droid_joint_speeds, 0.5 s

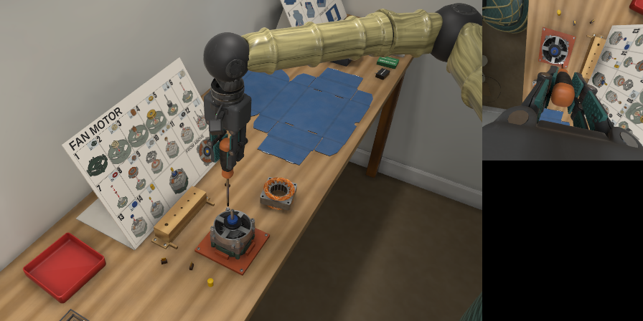R joints 94 63 90 114 -88 -92 144, 672 -319 252, 2 0 -100, 100 -6 2, 27. Torso joints 695. Camera 277 323 921, 36 -64 -68, -87 -50 0

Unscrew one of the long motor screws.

[-0.07, 0.00, 0.03, 0.00, -0.02, 0.02, -0.75, 1.00, 0.009]
